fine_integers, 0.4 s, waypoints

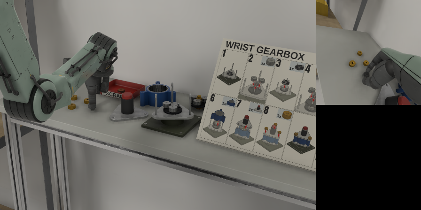R 607 285 28, -6 9 -99, 69 72 3, 8, tips 19 35 149, 21 73 150, 8 51 85, -13 48 75. Camera -399 -909 708, 68 61 -41, 67 -74 0
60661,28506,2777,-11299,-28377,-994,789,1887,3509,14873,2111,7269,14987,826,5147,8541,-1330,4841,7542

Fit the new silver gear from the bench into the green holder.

62807,23552,9182,-11194,-28460,-1014,0,1941,4172,14748,2186,6690,14817,829,5189,8001,-1330,4945,7140
